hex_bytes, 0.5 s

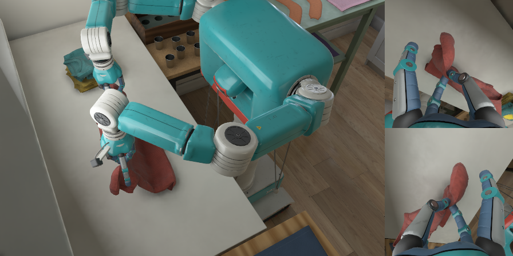R -246 817 780, 5 100 5, 100 -5 1, 0, tips 0 -5 124, 75 0 122, 0 8 124, -75 0 122. L -188 813 520, -3 100 0, -94 -3 -33, 0, tips 0 5 125, 76 0 122, 0 -8 125, -76 0 122. Base. Camera 1799, 1 79 61, 100 -1 0

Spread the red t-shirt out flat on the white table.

8A78F44CB8AF807980FFF80080080080080080080080080080080080075592B4B667A7E1A8FFFF800800800800800800800800800800800800800800800
